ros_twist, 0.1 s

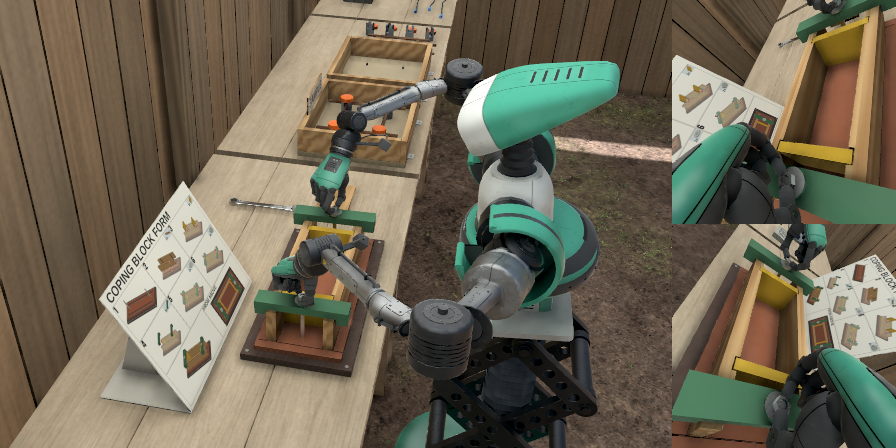R 442 -167 135, 0 0 -100, 31 95 0, 6, tips 18 31 107, 19 60 109, 7 44 67, -10 40 59, -21 40 54. L 443 177 135, 0 2 -100, -68 74 1, 5, tips 17 -31 107, 18 -58 108, 7 -44 67, -10 -40 60, -21 -40 54. Base. Camera 156 1352 1148, 15 -81 -56, -98 -20 3

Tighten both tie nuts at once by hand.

right_twist: {linear: {x: 0.000, y: -0.007, z: -0.001}, angular: {x: -0.03, y: 0.06, z: -1.58}}
right_gripper: {position: 0.000}
right_thumb: {thumb_x: 0.000, thumb_y: 0.000, thumb_z: 0.000}
right_index: {index_x: 0.000, index_y: 0.000, index_z: 0.000}
right_middle: {middle_x: 0.000, middle_y: 0.000, middle_z: -0.013}
right_ring: {ring_x: 0.000, ring_y: 0.001, ring_z: -0.015}
right_little: {little_x: -0.005, little_y: 0.010, little_z: -0.010}
left_twist: {linear: {x: -0.005, y: -0.013, z: -0.001}, angular: {x: -0.05, y: -0.03, z: -1.55}}
left_gripper: {position: 0.000}
left_thumb: {thumb_x: 0.000, thumb_y: 0.000, thumb_z: 0.000}
left_index: {index_x: 0.000, index_y: 0.000, index_z: 0.000}
left_middle: {middle_x: 0.000, middle_y: 0.000, middle_z: -0.017}
left_ring: {ring_x: 0.001, ring_y: -0.010, ring_z: -0.014}
left_little: {little_x: 0.000, little_y: 0.000, little_z: 0.000}
cmd_vel: {linear: {x: 0.000, y: 0.000}, angular: {z: 0.00}}
